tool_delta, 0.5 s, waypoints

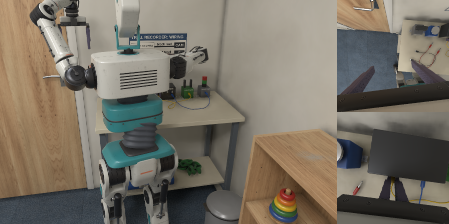R -59 654 1757, -4 98 17, 98 0 22, 12. L -513 280 1498, 0 100 0, 90 0 43, 128. Base. Camera 701, 1 41 91, 100 -2 0

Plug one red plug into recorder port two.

R497501485500500500518 L499500500 B500500500
